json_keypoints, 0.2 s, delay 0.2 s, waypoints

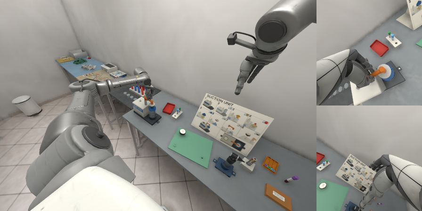R 618 55 530, 0 0 -100, 100 0 0, 104, tips 9 -10 133, 25 112 135, 7 113 135, -11 113 131. L 606 577 214, -28 -1 -96, -96 -4 28, 6, tips 16 -38 134, 26 -59 135, 8 -60 134, -11 -47 61. Base. Camera 121 58 742, 58 49 -65, 65 -76 0
{"right": {"points": [618.0, 55.7, 650.2, 556.0, 55.5, 530.3, 679.7, 55.5, 530.1], "thumb": [8.8, -9.9, 133.1], "index": [24.9, 112.2, 134.9], "middle": [6.5, 112.7, 135.3], "ring": [-11.4, 113.1, 131.4]}, "left": {"points": [640.1, 577.8, 329.3, 593.7, 576.6, 217.8, 618.7, 577.6, 210.5], "thumb": [16.5, -37.6, 133.7], "index": [26.1, -59.2, 135.0], "middle": [8.3, -60.5, 134.3], "ring": [-11.1, -46.6, 61.1]}, "base": [0.0, 0.0, 0.000]}

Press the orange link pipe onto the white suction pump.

{"right": {"points": [618.4, 55.9, 649.9, 556.4, 55.7, 529.9, 680.1, 55.7, 529.8]}, "left": {"points": [638.0, 577.1, 320.2, 594.7, 576.5, 207.9, 613.8, 577.0, 202.2], "thumb": [21.4, -83.4, 106.7], "index": [19.6, -33.7, 122.2], "middle": [4.5, -38.7, 122.5], "ring": [-11.1, -45.6, 61.2]}, "base": [0.0, 0.1, 0.000]}
